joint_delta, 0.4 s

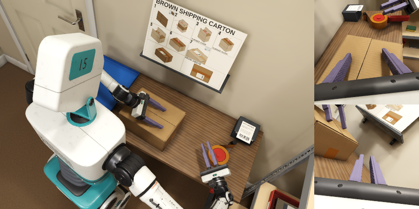R joints -17 76 -18 80 12 65 -163, 439 -384 148, 62 78 2, 66 -54 52, 18. L joints 72 24 -93 119 -147 48 50, 415 -130 152, 39 -70 -60, -88 -48 -1, 90. Torso joints 385. Base. Camera -166 -428 1293, 46 27 -84, 62 -78 9

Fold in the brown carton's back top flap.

R226542608523796474486500 L500498493494508501496500 B500500500
